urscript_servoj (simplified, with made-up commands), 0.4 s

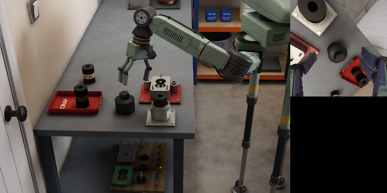R joints -55 110 66 93 -99 -104 29, 755 60 150, 24 7 -97, 91 33 25, 99. Torso joints 542. Base. Camera 1103 1391 916, -24 -82 -52, -95 30 -4
servoj([-0.9654, 1.9151, 1.1583, 1.6192, -1.7296, -1.8181, 0.4983])
rq_move(45)
set_torso([0.542])
set_base([0.000, 0.000, 0.0000])

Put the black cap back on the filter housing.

servoj([-0.7904, 1.9372, 1.2842, 1.3590, -1.8207, -1.8644, -0.0580])
